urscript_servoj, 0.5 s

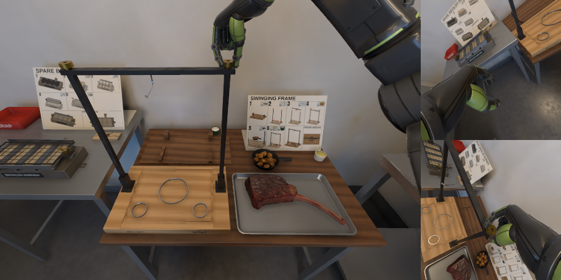R joints 109 18 -65 67 87 -89 12, 553 -42 1301, 1 -1 -100, 77 63 0, 0, tips 1 35 124, 28 55 123, 7 44 70, -10 42 61, -21 41 56. L joints 90 138 -89 114 104 -57 -23, 180 579 1024, -1 -1 -100, -100 -9 2, 42, tips 15 -18 124, 24 -75 125, 7 -76 125, -10 -40 66, -22 -39 60. Torso joints 458. Base. Head 0 41. Camera 105 2 1436, 76 0 -65, 0 -100 0
servoj([1.9050, 0.3224, -1.1302, 1.1736, 1.5111, -1.5593, 0.2138]) # right
rq_move(255) # right
set_thumb([0.001, 0.035, 0.124]) # right
set_index([0.028, 0.055, 0.123]) # right
set_middle([0.007, 0.044, 0.070]) # right
set_ring([-0.010, 0.042, 0.061]) # right
set_little([-0.021, 0.041, 0.056]) # right
servoj([1.5700, 2.4059, -1.5513, 1.9812, 1.8212, -1.0006, -0.3992]) # left
rq_move(143) # left
set_thumb([0.015, -0.018, 0.124]) # left
set_index([0.024, -0.075, 0.125]) # left
set_middle([0.007, -0.076, 0.125]) # left
set_ring([-0.010, -0.040, 0.066]) # left
set_little([-0.022, -0.039, 0.060]) # left
set_torso([0.458])
set_base([0.000, 0.000, 0.0000])
set_head([-0.0011, 0.7079])

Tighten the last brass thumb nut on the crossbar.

servoj([1.9050, 0.3215, -1.1301, 1.1717, 1.5112, -1.5584, 0.2125]) # right
set_thumb([0.014, 0.036, 0.122]) # right
set_index([0.019, 0.055, 0.122]) # right
set_middle([0.006, 0.044, 0.069]) # right
set_little([-0.022, 0.041, 0.056]) # right
servoj([1.5697, 2.4059, -1.5511, 1.9816, 1.8208, -1.0005, -0.3984]) # left
rq_move(142) # left
set_middle([0.006, -0.076, 0.125]) # left
set_little([-0.021, -0.039, 0.059]) # left
set_base([0.000, 0.000, 0.0001])
